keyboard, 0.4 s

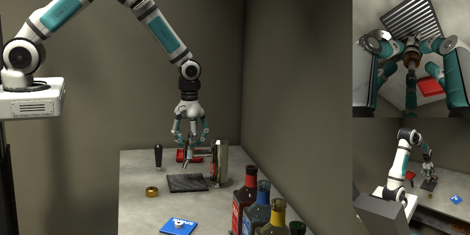R 45 458 1397, 0 100 0, -23 0 97, 46, tips 0 -31 147, 30 -9 146, 18 24 146, -18 25 147, -29 -10 147. Camera 623, 0 26 97, 100 0 0

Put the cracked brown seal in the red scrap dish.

> e1 x11 thumb 0 6 0 index -5 2 1 middle -3 -3 1 ring 3 -4 0 little 4 2 0
